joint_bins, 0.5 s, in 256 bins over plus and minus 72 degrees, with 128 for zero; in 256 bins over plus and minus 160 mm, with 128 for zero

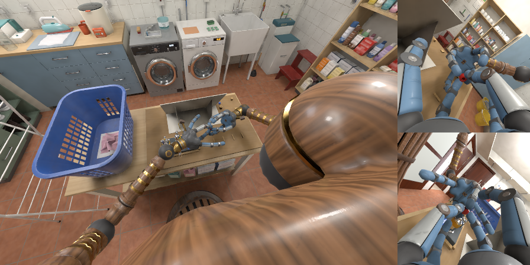R joints 91 57 -114 84 152 -93 -23, 446 -317 995, -14 98 12, 99 14 0, 14, tips 0 -11 179, 59 0 179, 0 23 180, -60 0 179. L joints 52 25 -110 111 69 -24 135, 446 -295 999, 13 -98 -12, 2 -12 99, 12, tips 0 15 178, 116 0 177, 1 -17 178, -120 0 175. Torso joints 429. Base. Head -28 58. Camera 95 -36 1659, 46 -25 -85, -47 -88 0

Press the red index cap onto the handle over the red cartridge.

128 128 128 128 128 128 128 37 128 113 132 128 128 128 128 139 131 128 128 128 128 128 128 128 127 128 129 1 128 128 128 128 128 128 128 128 128 131 128 129 128 128 128 128 128 128
